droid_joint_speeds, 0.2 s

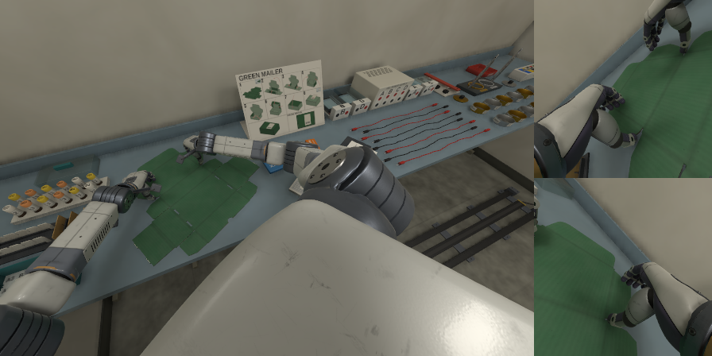R joints 33 42 -39 79 16 -44 46, 681 -364 27, 26 -5 -97, 95 -18 26, 70, tips 16 4 125, 21 89 125, 4 89 125, -12 90 122, -28 92 108. L joints 65 -5 -89 42 51 -24 25, 691 -149 24, 18 -15 -97, -76 61 -24, 66, tips 15 -9 125, 21 -89 125, 4 -89 125, -12 -90 122, -27 -89 109. Torso joints 731. Base. Head -56 53. Camera 90 -61 634, 34 -50 -80, -83 -56 0

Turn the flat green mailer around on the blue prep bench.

[-0.45, 0.29, 0.15, 0.69, -0.14, -0.25, 0.32, 0.23, 0.000, 0.000, 0.000, 0.000, 0.000, 0.000, 0.000, 0.000, 0.000, 0.000, 0.000, 0.000, 0.000, 0.000, 0.000, 0.05, 0.11, -0.17, 0.30, -0.20, -0.04, 0.35, 0.27, -0.005, 0.007, -0.005, 0.000, 0.000, 0.000, 0.000, 0.000, 0.000, 0.000, 0.000, 0.000, 0.000, 0.000, 0.000, -0.006, 0.000, 0.000, 0.00, 0.00, 0.00]
